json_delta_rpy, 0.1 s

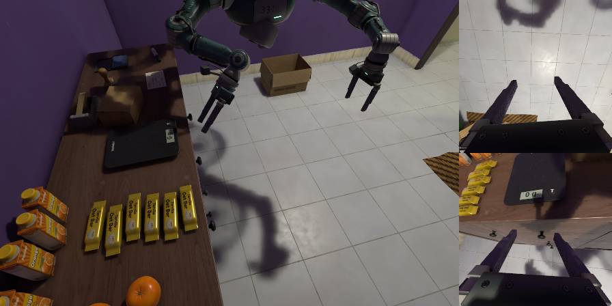R 425 -320 820, 28 -63 -73, -94 -3 -34, 80. L 396 296 762, 1 -1 -100, -99 -13 -1, 80. Camera 993 -358 1343, -62 14 -77, 24 97 -2

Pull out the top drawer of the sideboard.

{"right": {"position": {"x": -0.1, "y": 0.1, "z": -9.0}}, "left": {"position": {"x": -0.1, "y": 0.1, "z": -8.9}}}
